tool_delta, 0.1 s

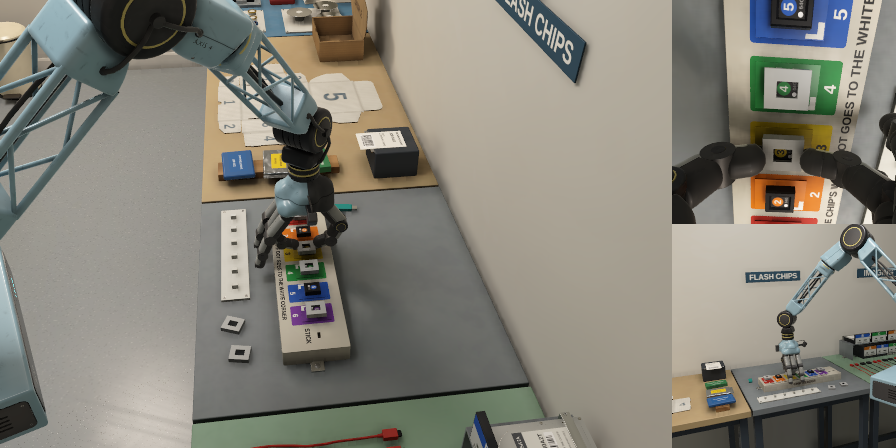R -53 847 991, 0 100 -1, -99 0 -14, 28, tips 0 -28 158, 30 95 177, 0 24 160, -30 94 177. Camera 899, 1 62 78, 100 -1 0

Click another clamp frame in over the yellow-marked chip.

R500501513500500500485t500512495i500501500m500481492r500500500
